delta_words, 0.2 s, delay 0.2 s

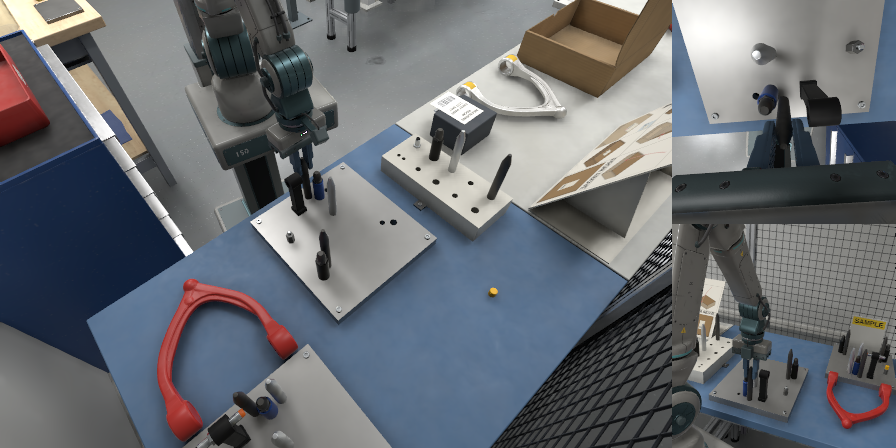R -97 584 571, 0 100 0, -76 0 -65, 18. Camera 711, -4 81 58, 100 4 0

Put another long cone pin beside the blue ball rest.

R right 0 tipaway 0 open 13
